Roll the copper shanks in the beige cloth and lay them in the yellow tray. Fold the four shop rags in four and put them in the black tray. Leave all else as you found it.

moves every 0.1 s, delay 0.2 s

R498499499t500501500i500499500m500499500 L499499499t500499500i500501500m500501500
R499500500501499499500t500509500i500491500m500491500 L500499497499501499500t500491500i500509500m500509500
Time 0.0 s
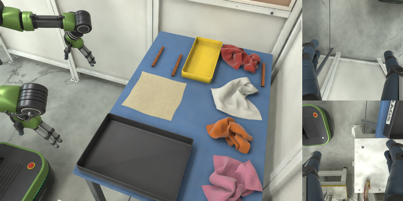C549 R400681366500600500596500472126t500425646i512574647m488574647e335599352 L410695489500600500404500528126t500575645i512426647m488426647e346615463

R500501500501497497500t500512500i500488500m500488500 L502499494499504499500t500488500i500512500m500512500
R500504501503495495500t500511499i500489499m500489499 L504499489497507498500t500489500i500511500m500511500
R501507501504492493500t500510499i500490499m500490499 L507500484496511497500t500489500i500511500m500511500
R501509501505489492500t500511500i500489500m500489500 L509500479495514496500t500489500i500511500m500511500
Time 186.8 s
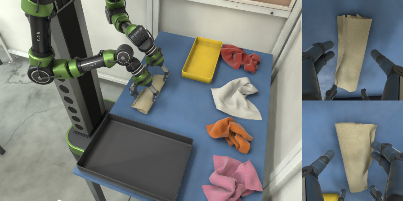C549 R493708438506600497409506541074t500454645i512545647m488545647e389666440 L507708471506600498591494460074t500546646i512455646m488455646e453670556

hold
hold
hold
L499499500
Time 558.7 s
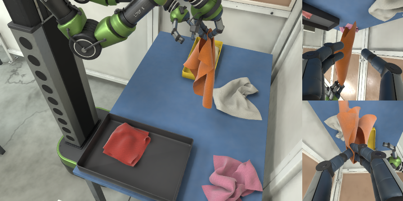C549 R547611419527592529414509550000t500494646i512502647m488504648e449614417 L540655478526550417595500530034t500526646i512475646m488475646e423621524

hold
hold
hold
hold
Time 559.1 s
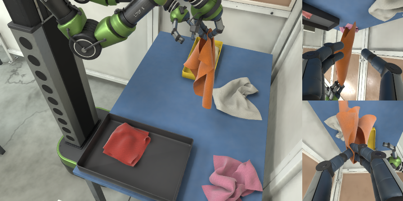C549 R547611419527592529414509550000t500494646i512502647m488504648e449614417 L540655478526550417595500530034t500526646i512475646m488475646e423621524

hold
L498499500
hold
hold
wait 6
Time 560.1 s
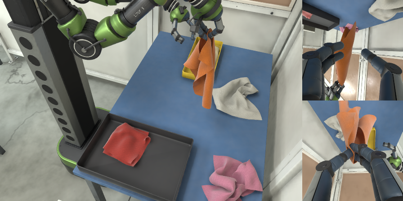C549 R547611419527592529414509550000t500494646i512502647m488504648e449614417 L540655478526550417595500530034t500526646i512475646m488475646e423621524

hold
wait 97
L498501495501498501500t500499500
L497503490503496502500t500495499i500503500m500503500
L496506484505494503500t500498500i500502500m500502500
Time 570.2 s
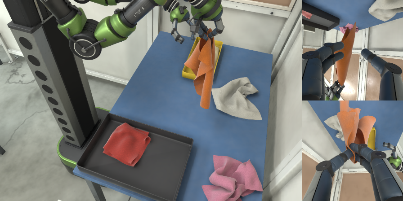C549 R547611419527592529414509550000t500494645i512502647m488504648e449614417 L540655478526550418595500530034t500526646i512475646m488475646e423621524

L495508479507492503500t500496499i500502500m500503500
L495509475508491504500t500501500m500500501
L495509473509490504500m500499500
L496509473509490504500m500499500
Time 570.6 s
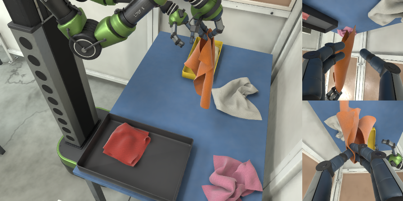C549 R547611419527592529414509550000t500494645i512502647m488504648e449614417 L539658473529556423593501536028t500523645i512477646m488477646e422621527

L497509473509490503500
L498510473509490503500
L499510473509489503500
L500510473504489500500
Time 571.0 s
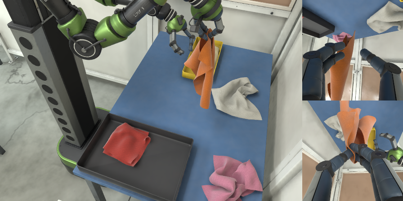C549 R547611419527592529414509550000t500494645i512502647m488504648e449614417 L538662464534565432589502546030t500524645i512477646m488477647e426621533

L499512473499489497500
L499513473495490495500
L499514473493490494500
L500514473492490493500
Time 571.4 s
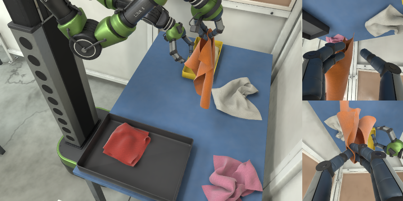C549 R547611418527592529414509550000t500494645i512502647m488504648e449614417 L538666455542568439582499557030t500524645i512477646m488477647e433623534

L501514472492490493500
L501514472492490493500
L501514472492490493500
L501515472492490493500
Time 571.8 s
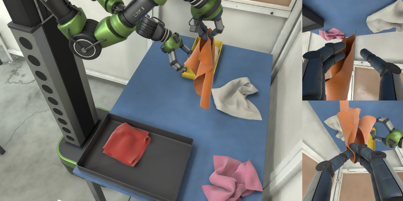C549 R547611419527592529414509550000t500494645i512502647m488504648e449614417 L539670446554559440575499566030t500524645i512477646m488477647e438623533

L501514473493490493500
L501512476494492494500
L501509481495494496500
L500505488496496497500
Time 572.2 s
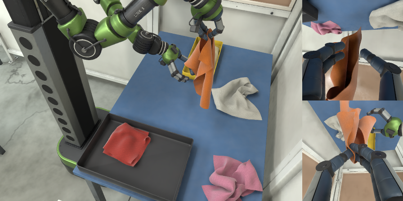C549 R547611418527592529414509550000t500494645i512502647m488504648e449614417 L540675437565549442567499574030t500524645i512477646m488477647e445624527

L499502495498498499500
hold
hold
hold
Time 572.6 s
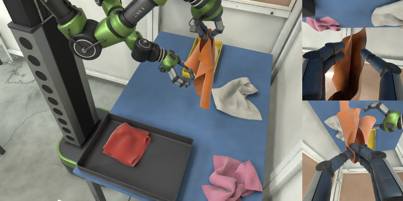C549 R547611418527592529414509550000t500494645i512502647m488504648e449614417 L540677433569545443564500577030t500524645i512477646m488477647e448624522

hold
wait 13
L500500499499500499500
L501501497498501498500
L503503495497502496500
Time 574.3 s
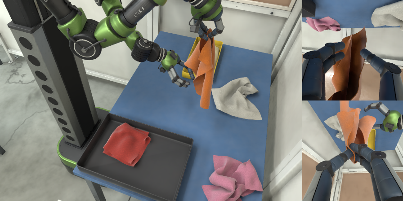C549 R547611418527592529414509550000t500494645i512502647m488504648e449614417 L540677433569545443564500577030t500524645i512477646m488477647e448624522

L504504494497502495500
L504504494496502495500
L504504493495502495500
L505504493495502495500
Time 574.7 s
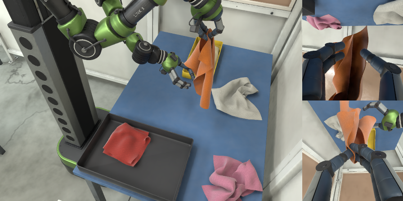C549 R547611418527592529414509550000t500494645i512502647m488504648e449614417 L542678432569541441565500576030t500524645i512477646m488477647e449624521

L505505493495503495500
L505505493495503494500
L505505492496503495500
L506505491496502495500
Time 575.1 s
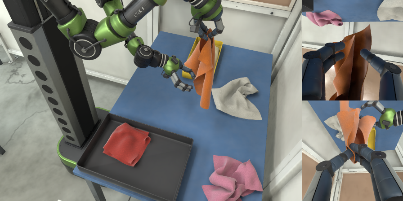C549 R547611418527592529414509550000t500494645i512502647m488504648e449614417 L543680429570533437567500574030t500524645i512477646m488477647e451624518

L507505491497502496500
L509504490
L510504490
L510503490
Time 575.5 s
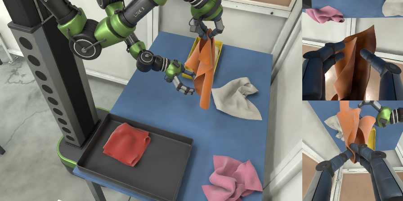C549 R547611418527592529414509550000t500494645i512502647m488504648e449614417 L546681426570527434569500572030t500524645i512477646m488477647e453624514

L508503492
hold
hold
hold
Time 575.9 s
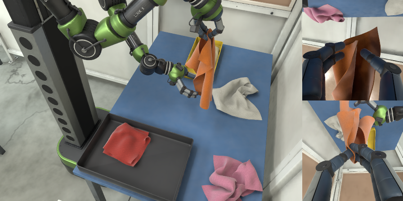C549 R547611418527592529414509550000t500494645i512502647m488504648e449614417 L549682423570526433569500572030t500524645i512477646m488477647e457623509

L499499500
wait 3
Lt500496500i500504500m500505500
hold
Lt500496500i500504500m500505500
Lt500496500i500504500m500505500
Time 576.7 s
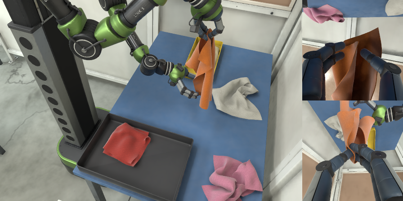C549 R547611418527592529414509550000t500494645i512502647m488504648e449614417 L549683423570526433569500572029t500523645i512478646m488477647e457623508

Lt500496500i500504500m500505500
Lt500496500i500504500m500505500
Lt500496500i500504500m500505500
Lt500496500i500504500m500505500
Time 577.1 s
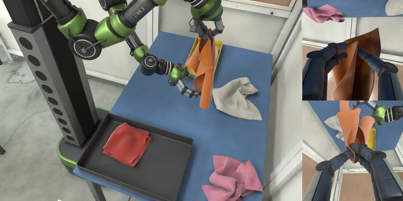C549 R547611418527592529414509550000t500494645i512502647m488504648e449614417 L549683423570526433569500572018t500518645i512483646m488484647e457623508

Lt500496500i500504500m500505500
Lt500496500i500504500m500505500
Lt500496500i500504500m500506499
Lt500496500i500504500m500506499
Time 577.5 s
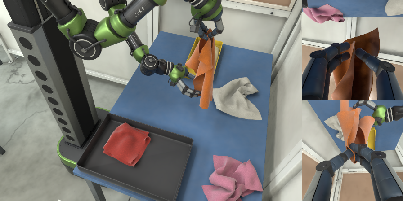C549 R547611418527592529414509550000t500494645i512502647m488504648e449614417 L549683423570526433569500572008t500513645i512487646m488489647e457623509

Lt500496500i500504500m500505500
Lt500496500i500504500m500504500
Lt500495500i500505500m500505500
Li500505500
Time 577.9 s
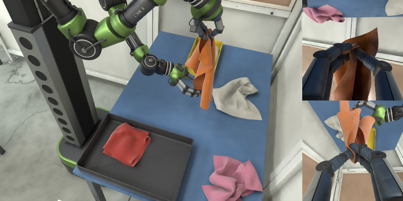C549 R547611418527592529414509550000t500494645i512502647m488504648e449614417 L549683423570526433569500572000t500509645i512492646m488495647e457623509

Lt500498499i500505500
Lt500496498i500502499
Lt500487494i500508496m500511495
Lt500478489i500514492m500517491
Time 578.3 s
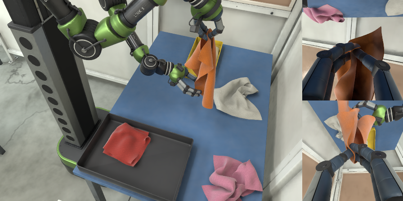C549 R547611418527592529414509550000t500494645i512502647m488504648e449614417 L549683423570526433569500572000t500509647i512495647m488495648e457623509

Lt500474486i500517491m500520489
hold
Lt500476486
hold
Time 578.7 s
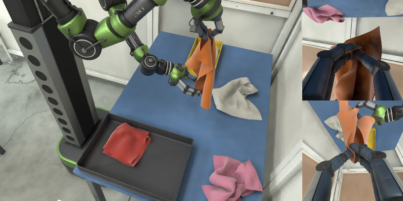C549 R547611418527592529414509550000t500494645i512502647m488504648e449614417 L549683423570526433569500572000t500507646i512496646m488496648e457623509

hold
hold
hold
hold
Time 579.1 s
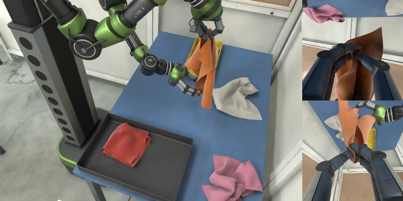C549 R547611418527592529414509550000t500494645i512502647m488504648e449614417 L549683423570526433569500572000t500507646i512496646m488496648e457623509

hold
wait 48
R497503498499502499500 L501496505502501502500
R494508494499503497500 L502492510504503503500
R491515490498505495500 L503486517507506506500
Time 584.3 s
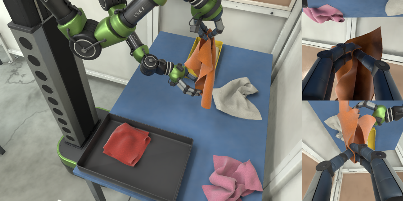C549 R547611418527592529414509550000t500495645i512502647m488505648e449614417 L549683423570526433569500572000t500507646i512496646m488496648e457623508

R489520487498506493500 L503481522510508508500
R488523487498507492500 L504477525512510509500
R488525487498508492500 L504475527513510509500
R488526488497508492500 L504474527513510509500
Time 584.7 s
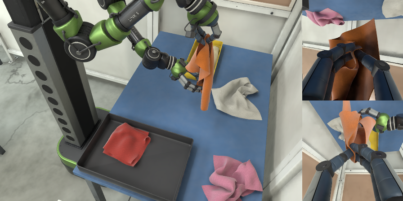C549 R545615416532591527417514554000t500495645i512502647m488505648e443617417 L550680427564535432573499569000t500507646i512496646m488496648e454624515

R489526489497508492500 L505473526513510509500
R490526491499508492500 L505472524513511509500
R491525493503508494500 L505471522513511509500
R491525495506507496500 L504469520513511510500
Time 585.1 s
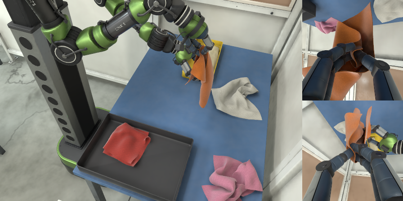C549 R542623411542588521424522560000t500495645i512503647m488505648e430621418 L552672436552551432580498560000t500507646i512497646m488496648e448624522

R492525496508507497500 L504467518513511509500
R492525498509507498500 L503464516513513507500
R493525499510507498500 L503462514513514503500
R493525501510507498500 L503460513513515501500
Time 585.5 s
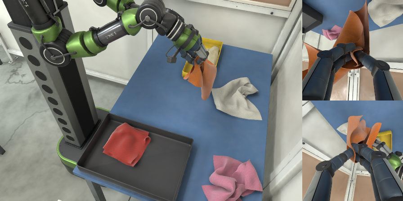C549 R540631409549585521430523568000t500495645i512503647m488504648e421623419 L554663443538566435587499550000t500507646i512497646m488496648e448624522

R493525502510507498500 L504458511512515499500
R494525504510507498500 L504455509512516499500
R494525505510507498500 L504453508512516499500
R495524506510507498500 L504451506512516499500
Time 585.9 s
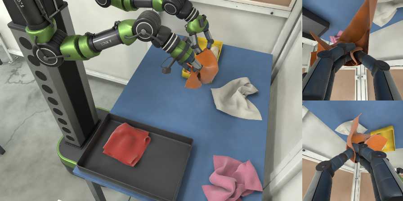C549 R538640409553581527436517575000t500495645i512503647m488504648e415624419 L555651447527575440593495536000t500507646i512497646m488496648e452624520

R494525506510507498500 L503450505512516499500
R494525506511507498500 L503449504512516498500
R494524505510507498500 L503450504512515498500
R495520504509506499500 L503457504510513499500
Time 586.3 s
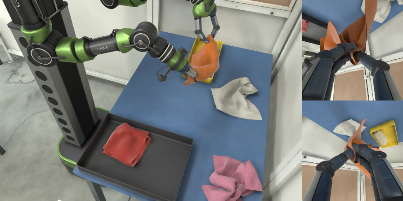C549 R536648411557576531443509582000t500495645i512503647m488504648e411624420 L556635449517583447598491518000t500507646i512497646m488496648e460623516

R496516504507505499500 L502466503508510499500
L501478502
L499489501502503500500
R498501501 L499495501
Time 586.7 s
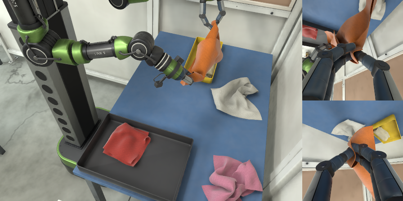C549 R535655413560572535449501586000t500495645i512503647m488504648e407624420 L557621451512588455599488501000t500507646i512497646m488496648e470621511

hold
hold
hold
hold
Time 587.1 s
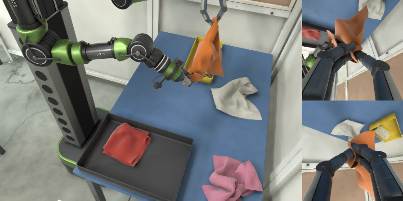C549 R535656413561571535450500587000t500495645i512503647m488504648e407624420 L558619451510589456599488498000t500507646i512497646m488496648e472620509

hold
R497500499501499499500 L499497499500501500500
R494502497501498498500t500515491i500488493m500487493 L498495498501501500500
R491504495502497497500t500497498i500506498m500506499 L498491496501502500500
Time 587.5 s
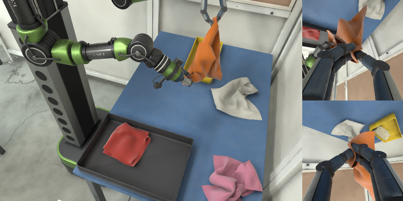C549 R535656413561571535450500587000t500495645i512503647m488504648e407624420 L558619451510589456599488498000t500507646i512497646m488496648e472620509

R488505494503496495500t500483500i500520499m500518500 L498488495501503501500
R486505493504496495500m500517500 L498486494501503501500
R485506492504496494500t500480501i500519500m500518499 L497486494501504501500
R485506492504496494500t500490500i500510500m500510499 L497487494
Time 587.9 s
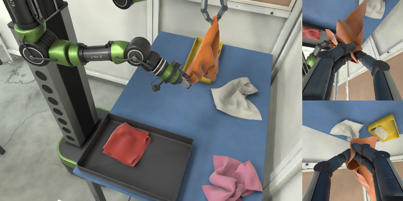C549 R533657412562569539447499585002t500490644i512509646m488509647e404624421 L557616450509590457599488496000t500507646i512497646m488496648e474620508

R485506492504496494500t500495500i500504500 L498486494501503501500
R485506493504496494500 L498486494501503501500
R486505492504496494500 L498486494501504501500
R486506492504496494500 L498486494501504501500
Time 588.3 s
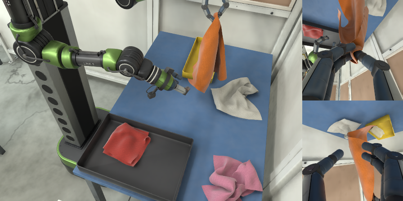C549 R528659409564563545443499582036t500473645i512526646m488526646e399624422 L557612448507590457599489493000t500507646i512497646m488496648e477618506

R486506492503496494500 L498486494501504501500
R485506492503495495500 L498485494501503501500
R486505493503496495500 L497486494501503501500
R487504494503496495500 L497488495501503500500
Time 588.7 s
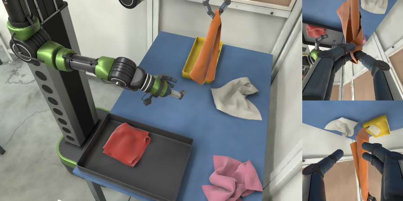C549 R524661407565556550439499579036t500473645i512526646m488526646e396624424 L557608445504591458599490488000t500507646i512497646m488496648e481616503

R490503495503497496500 L498491496
L498494498
R497500499
R498500500
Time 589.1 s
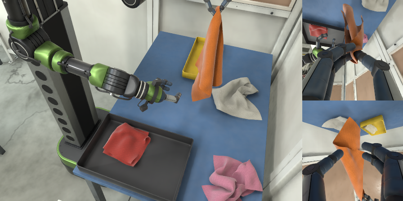C549 R520663405566551555436500577036t500473645i512526646m488526646e395624426 L556604444502591459598491485000t500507646i512497646m488496648e484615501

hold
hold
hold
hold
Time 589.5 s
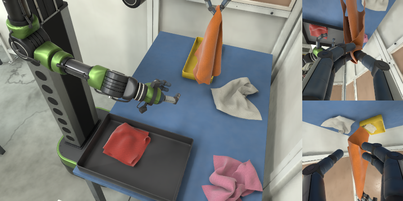C549 R519663404566550556435500576036t500473645i512526646m488526646e395624426 L556604443502591459598491485000t500507646i512497646m488496648e484614501

hold
hold
hold
hold
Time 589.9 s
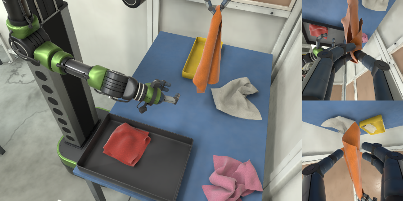C549 R519663404566550556435500576036t500473645i512526646m488526646e395624426 L556604443502591459598491485000t500507646i512497646m488496648e484614501

hold
hold
hold
hold
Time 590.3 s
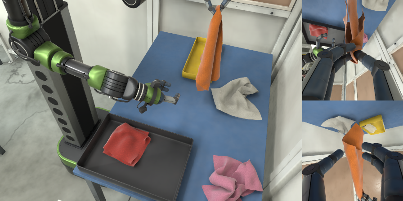C549 R519663404566550556435500576036t500473645i512526646m488526646e395624426 L556604443502591459598491485000t500507646i512497646m488496648e484614501

hold
hold
hold
hold
